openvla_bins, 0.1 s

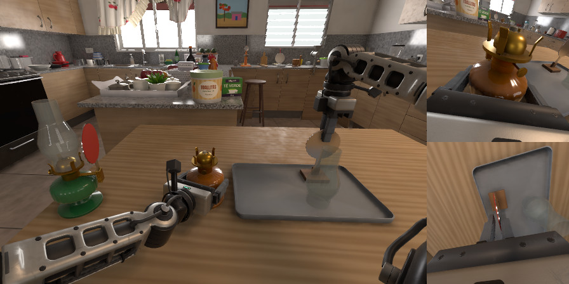R 322 -17 575, 0 90 43, -5 43 -90, 13. L -19 101 545, 40 -23 89, 92 18 -36, 99. Base. Head -38 25. Camera 1178, 0 -91 -42

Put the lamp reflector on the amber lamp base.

128 128 128 128 128 128 1 128 128 128 128 128 128 209 128 128 128 128 128
